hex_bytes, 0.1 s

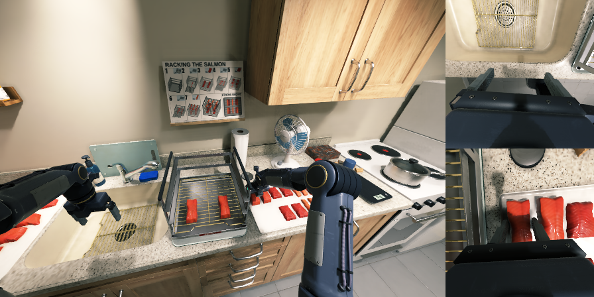R 173 673 587, -8 91 40, 98 0 20, 50. L -463 529 335, 0 100 1, 99 0 14, 110. Base. Head -8 32. Camera 887, 0 53 85, 100 0 0

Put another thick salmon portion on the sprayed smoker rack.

82C7FE7A5800800800994800800800800800800000800800800800800
